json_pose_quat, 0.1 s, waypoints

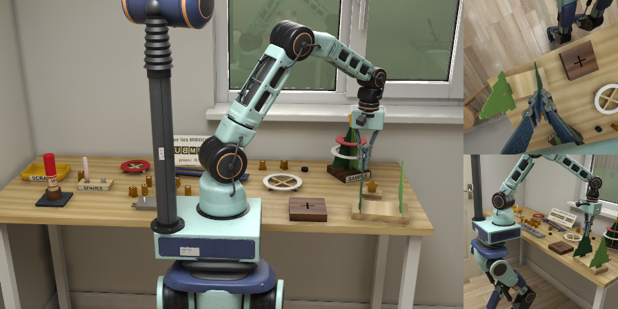R 329 -426 980, 0 0 -100, 14 99 0, 2. Base. Camera -1332 -130 1658, 93 7 -37, 7 -100 -1
{"arm": {"position": [0.329, -0.426, 0.980], "rotation": [0.000, 0.070, 0.998, 0.002], "gripper": 0.002}, "base": [0.000, 0.000, 0.000]}

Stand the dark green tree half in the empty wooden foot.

{"arm": {"position": [0.329, -0.425, 1.014], "rotation": [0.001, 0.065, 0.998, -0.002], "gripper": 0.000}}
